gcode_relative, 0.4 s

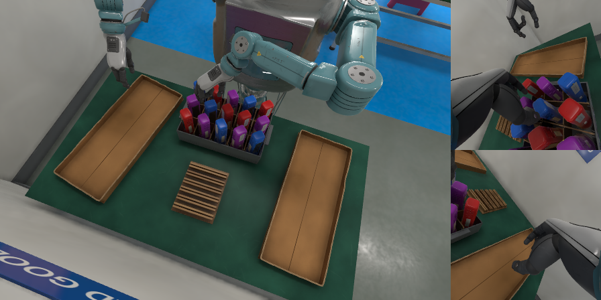R 402 -370 1030, 0 -1 -100, 97 26 0, 30, tips 16 16 124, 15 78 125, 7 44 74. L 356 -106 1000, 0 0 -100, -67 74 0, 32, tips 15 -14 124, 15 -79 125, 7 -44 74. Base. Camera 777 69 1642, -37 -9 -93, -34 94 5

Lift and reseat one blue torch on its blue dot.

T1 G91 G1 X0.0 Y0.0 Z0.0 A0.0 B0.0 C0.0 S29.8
T2 G91 G1 X-0.7 Y-0.6 Z-25.8 A0.0 B0.0 C0.5 S32.2
